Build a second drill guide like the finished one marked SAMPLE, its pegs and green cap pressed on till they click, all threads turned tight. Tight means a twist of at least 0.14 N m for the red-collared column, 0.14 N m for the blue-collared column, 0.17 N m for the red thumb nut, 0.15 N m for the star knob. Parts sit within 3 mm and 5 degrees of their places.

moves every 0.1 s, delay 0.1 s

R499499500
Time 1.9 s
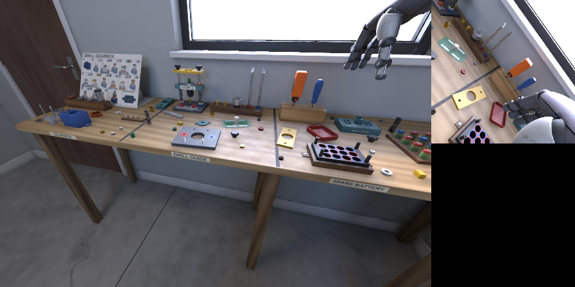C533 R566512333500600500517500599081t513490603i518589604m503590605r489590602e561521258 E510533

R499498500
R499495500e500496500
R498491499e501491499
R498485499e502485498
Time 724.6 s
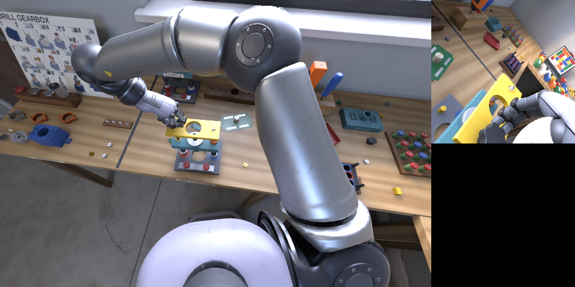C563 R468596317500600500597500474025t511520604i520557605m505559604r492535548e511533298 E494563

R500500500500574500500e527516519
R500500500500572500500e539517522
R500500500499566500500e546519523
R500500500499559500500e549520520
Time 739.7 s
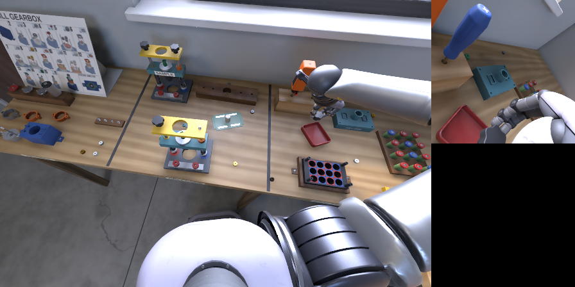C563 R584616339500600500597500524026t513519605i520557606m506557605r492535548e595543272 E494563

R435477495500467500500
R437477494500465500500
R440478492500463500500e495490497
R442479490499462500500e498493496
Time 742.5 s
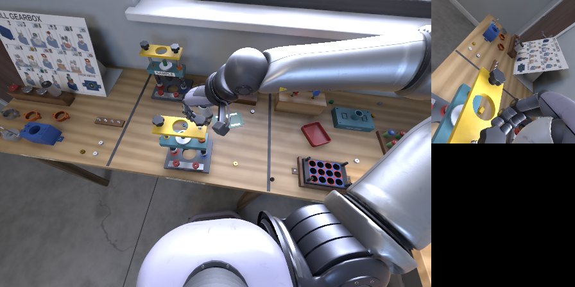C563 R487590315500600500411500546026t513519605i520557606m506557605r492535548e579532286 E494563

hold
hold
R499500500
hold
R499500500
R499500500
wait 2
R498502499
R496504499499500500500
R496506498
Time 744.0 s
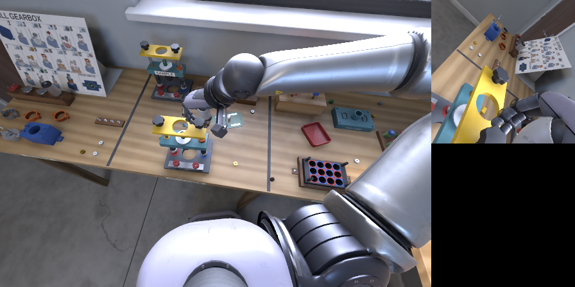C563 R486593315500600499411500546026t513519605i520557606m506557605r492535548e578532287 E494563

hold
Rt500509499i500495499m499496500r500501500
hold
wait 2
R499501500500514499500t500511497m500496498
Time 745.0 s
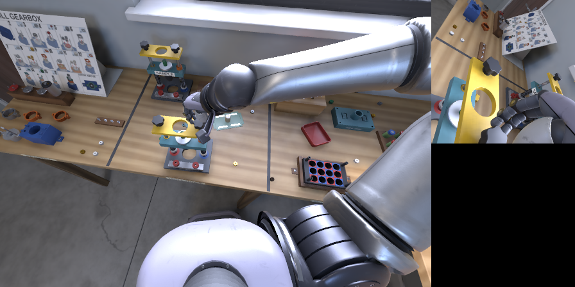C563 R486594315501600499429501571025t512519604i520556605m505557605r492536548e573526286 E494563

R500501503501572500500
R500500503502577500500
R501500503502579500500
R502500502502579499500
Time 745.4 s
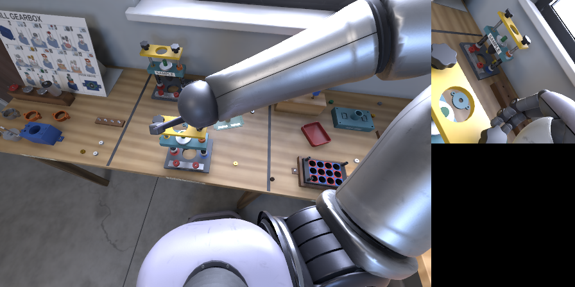C563 R486594316500600498488502599025t512519604i520556605m505557605r492536547e555514283 E494563

R502501501501579499500
R502501501501580499500
R502501500501580499500
R502500499501580499500t503515497m500495499
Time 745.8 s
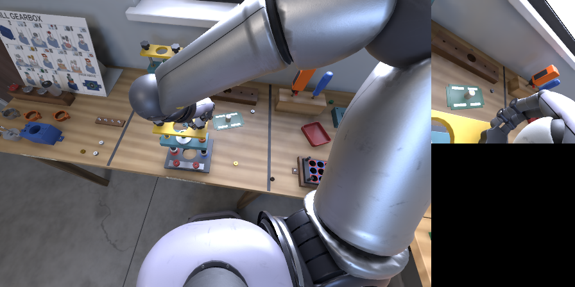C563 R487594317499600500575501566025t511518604i520555605m505556605r492536547e534511283 E494563

R502500499500579499500
R502500498500579499500
R501501498500579499500
R501500498500580500500e507521526
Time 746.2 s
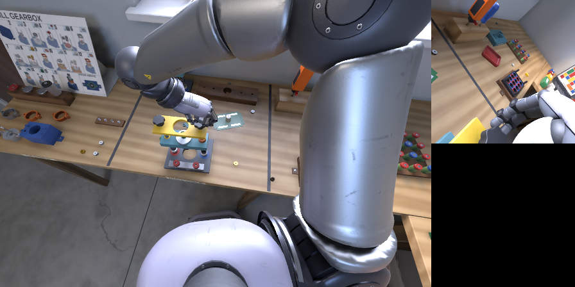C563 R488594316499600500599501486025t512518604i520555605m505557605r492536547e523516287 E494563

R500500498500580500500e531529536
R500500498499580500500e551536541
R500501498499580500500e565542539
R499500498499580499500e573544530
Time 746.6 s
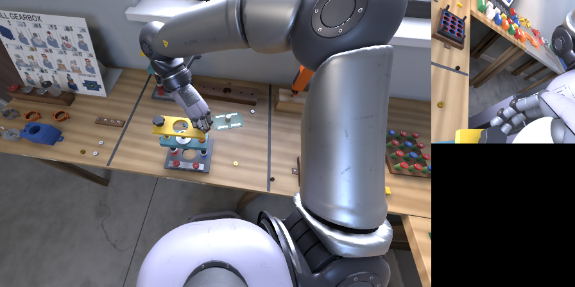C563 R488594315499600501554501416025t512519604i520556605m505557605r492536547e529523296 E494563

R499500498499580499500e578546520
R499500498498580500500e578544508
R498500499499580501500e573529493
R498500499499581501500
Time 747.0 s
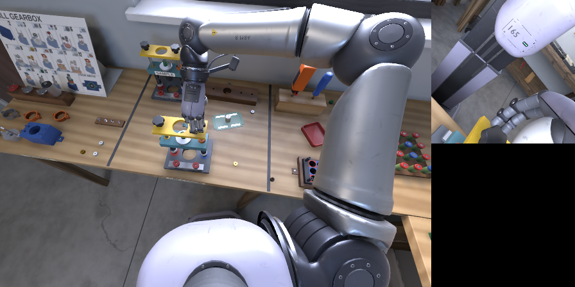C563 R487595315501600501472502404025t512519604i521556605m505557605r492536547e552537304 E494563

R497500499499580501500t504515497m500493498
R497500500499574501500
R498500500499564502500
R498500500499547502500
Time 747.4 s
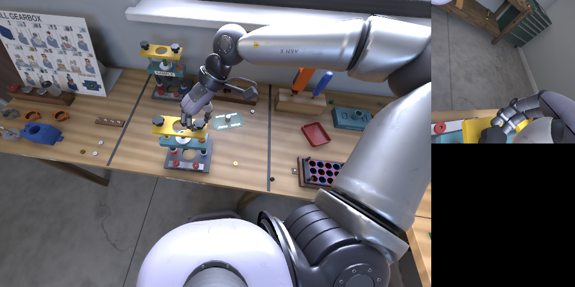C563 R487594315502600501410502457025t514519605i521556605m505557605r492536547e569537297 E494563

R499500499499528502500
hold
R499500499t501514497i498492498
hold
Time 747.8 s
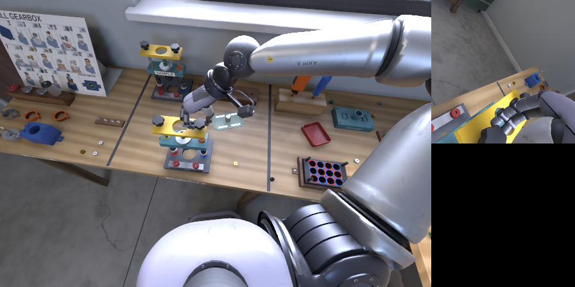C563 R487594315500600499401500488025t514519605i521557605m505557605r492536547e574531290 E494563

hold
Rm500494498
Rt501507499i500496499m500497499
Rt500499500i501500500m500501500
Rt500498500i500502500m500502500
Rt500497500i500503500m500503500
Rt500497500i499504500m500504500
Rt500493500i500509500m500508500r500499502
Rt500495500i500507500r500499504
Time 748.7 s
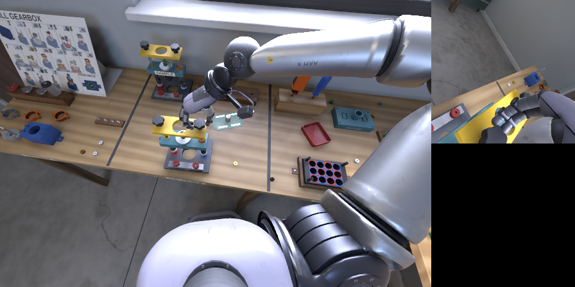C563 R487595315500600499401500488032t513516605i520560605m505560606r492536547e574531290 E494563

Rr500499504
Rr500499505
Rr500499504
R499499500500491499500r500499504
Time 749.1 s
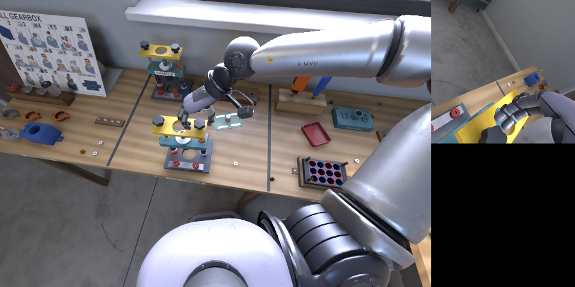C563 R487595315500600499401500488043t513511605i520567606m506567606r492535552e574531290 E494563

R500499502501477499500
R500499502501459499500
R500500502500442500500
R499500501499430500500
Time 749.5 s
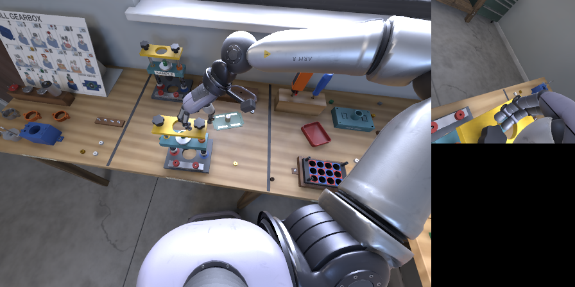C563 R487594315501600500405501469043t513511605i520567606m506567606r492534555e572534294 E494563

R498500500499424501500
R498499499499422501500t499501500
R498499498499421501500
R499499498499421500500
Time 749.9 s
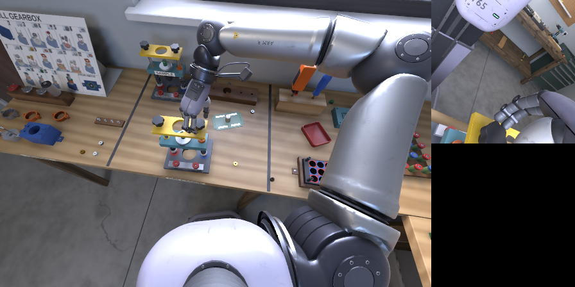C563 R487595315501600501454501411043t513511605i520567605m506567606r492534555e559542304 E494563

R499499498499421500500
R499499499500421499500e452496504
R499499499500422500500e455476493
R499499499500422499500e458457479
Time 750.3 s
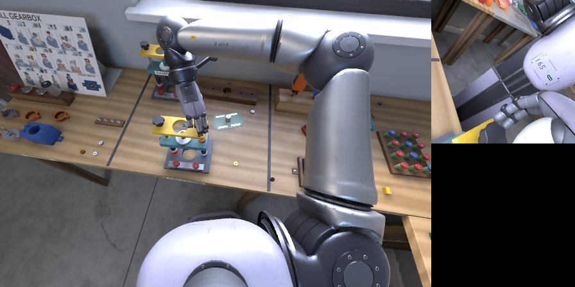C563 R487595315499600500538501408043t512512605i520567605m506567606r492534555e543543309 E494563

R500499499500422499500e463444467
R500499498500421499500e472445462
R501498499499421499500e489456467
R502499499499421498500
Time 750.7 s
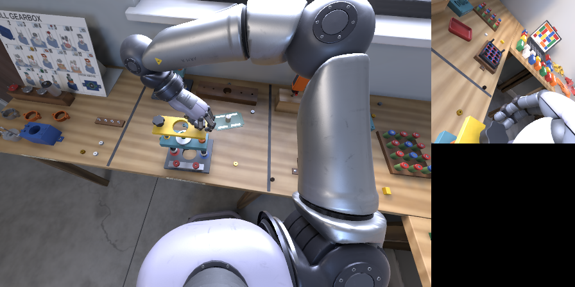C563 R487595315499600501595501469043t512512605i520567606m506567606r492534555e531529301 E494563

R501499500499421499500
R501499500500421499500
R499499499500421500500
R499499499500422500500
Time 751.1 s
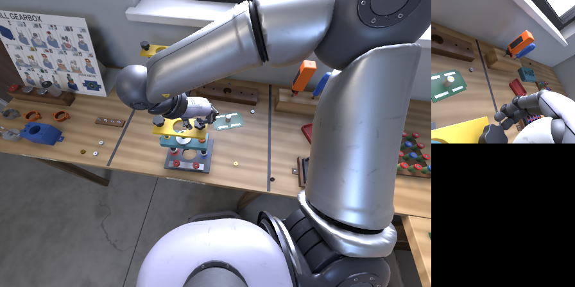C563 R487595316500600499585501552043t512512605i520567605m506567606r492534555e535521295 E494563

R499499499500422500500
R499499499501422500500
R500499498501421500500
R500499498501422500500
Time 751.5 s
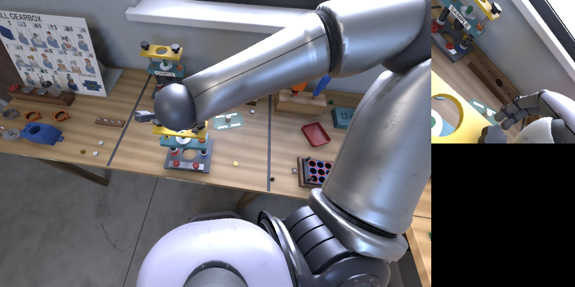C563 R487595316500600499516501599043t512512605i520567605m506567606r492534555e554523294 E494563

R500499499501425500500
R499499500501430501500
R499499500501438501500
R499498501502452502500
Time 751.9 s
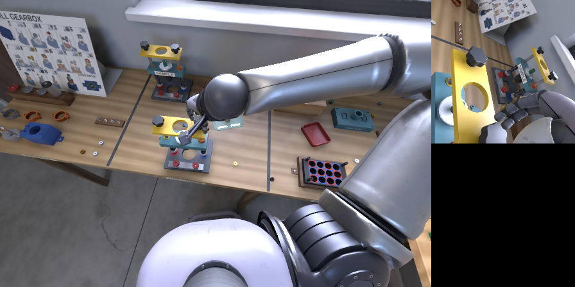C563 R487595315501600498438502579043t512512605i520567605m506567606r492534555e574534291 E494563

R498499501502470501500
hold
hold
R499499499500498500500
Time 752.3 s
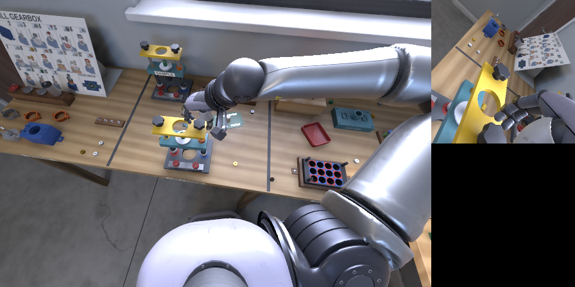C563 R487595315500600500412500547043t512512605i520567605m506567606r492534555e580540291 E494563

hold
hold
hold
Rt500508500i500492500m500492500
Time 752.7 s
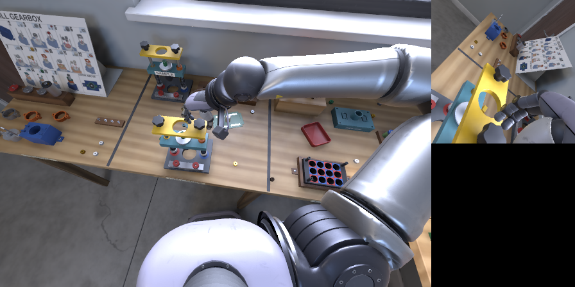C563 R487594315500600500411500545043t512512605i520567605m506567606r492534555e580540291 E494563

Rt500512500i500488500m500487500
Rt500512500i500489500
R499500500t501504499i499498499m500498499
Rt501508498i499498499m500498498r500500498
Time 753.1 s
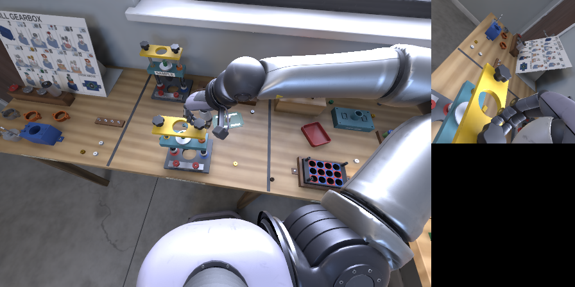C563 R487594315500600500411500545028t512518605i521558606m506558606r492534555e580540291 E494563

Rt501513496i499496498m499496497
R499500500500507500500r500500497
R498500500500520500500t501514497i499493499m500494498
R498500499500536499500t501513497r500500498e485480500
R498500499500552499500r500500498
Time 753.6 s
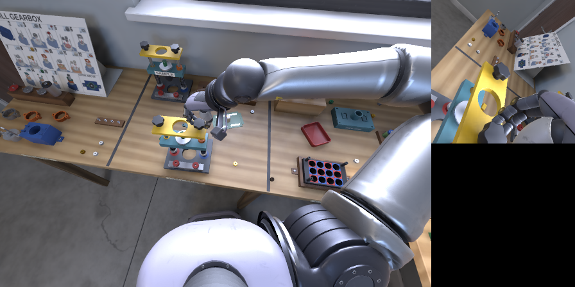C563 R487595315500600500414500551026t512520604i520559605m505558605r492534553e580539290 E494563

R498500500500564500500t502513497r500500498
R499500500501572500500
R499499500502576500500r500500498
R499500500502578500500
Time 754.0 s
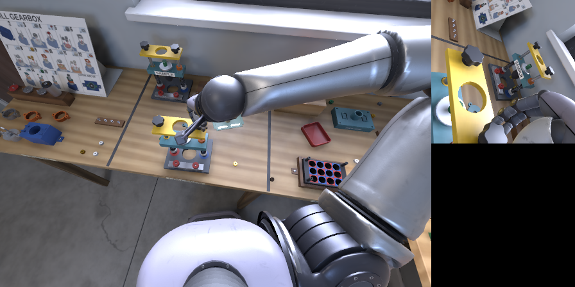C563 R487595315501600498460502592026t511520604i520558605m505558605r492534551e569529292 E494563

R499500500502579500500
R499500500501579500500r500501498
R499500500501579499500
R499500500500579499500
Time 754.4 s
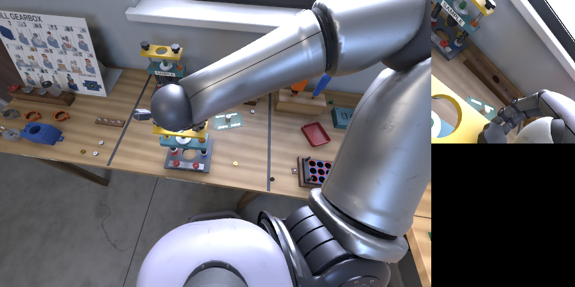C563 R487595316499600499542501591026t512519604i520558605m505558605r492534549e547520293 E494563

R499500500500579499500
R499500500500580499500r500501499
R500500500500580499500
R500500500500579500500
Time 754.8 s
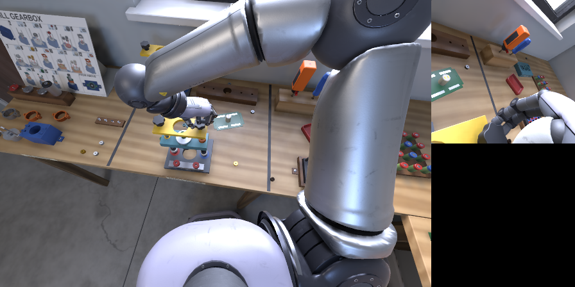C563 R487595315500600500596500527026t511519604i520558605m505558605r492535547e531521295 E494563

R500500500500579500500
R500500500500579500500
R500500500499579500500e520512512
R499500500499580501500e540521518
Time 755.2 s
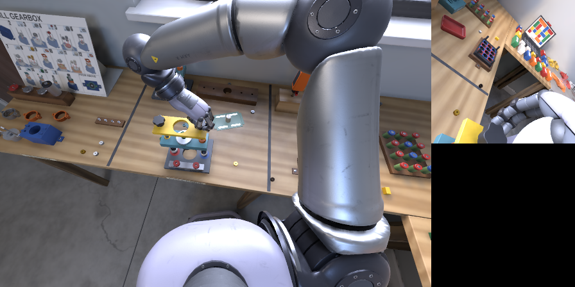C563 R487595315500600501583500444026t511519604i520558605m505558605r492536547e528525298 E494563

R500500500499580501500e559531521
R500500500499580501500e572539519
R500500500499579500500e577544512
R500500500499580500500e575534499
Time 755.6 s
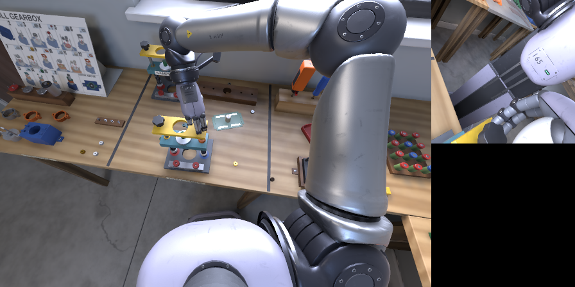C563 R487595315500600501512501401026t512519604i520558606m505558605r492536547e543533303 E494563

R500499500499580500500
R500499499500580501500
R499500499500576501500
R499500499500568501500
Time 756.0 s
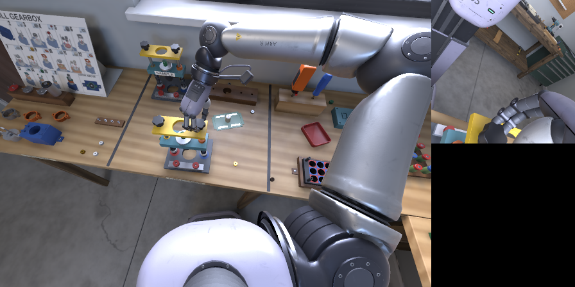C563 R487595315501600500432501427026t512520604i520558606m505558605r492536547e565539301 E494563

R499499499500554502500
R499499499500535502500t504513497i499493498m500495499r499501500
hold
hold
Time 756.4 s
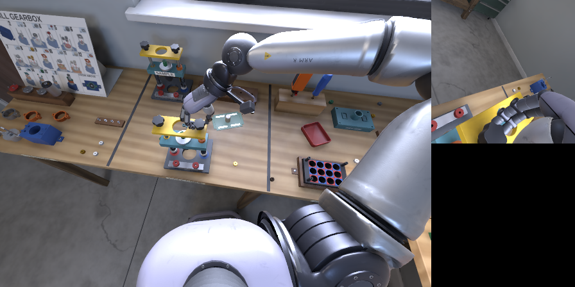C563 R487595315500600500401500483026t512519604i520558606m505558605r492536547e573532291 E494563

hold
Rt502513497
Rt502509498i499495498m500497499
hold
Ri499495499
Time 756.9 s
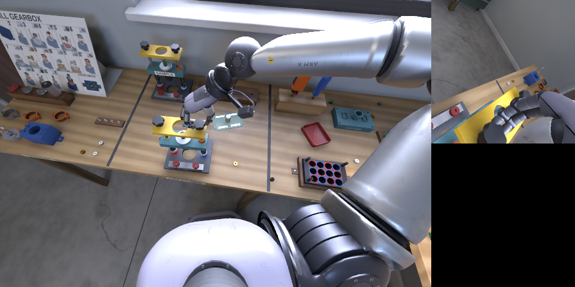C563 R487595315500600500401500489026t513519604i520558605m505558605r491536547e574531290 E494563

hold
R499499498
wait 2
Rt501506499i499496499m500498500
Rt500501500i500499500m500499500
Rt500499500i500501500m500501500
Rt500498500i500503500m500502500
Rt500497500i500504500m500504500
Rt501495500i500506500m500506500r500500501
Rt501495500i500506500m500507500r500499504
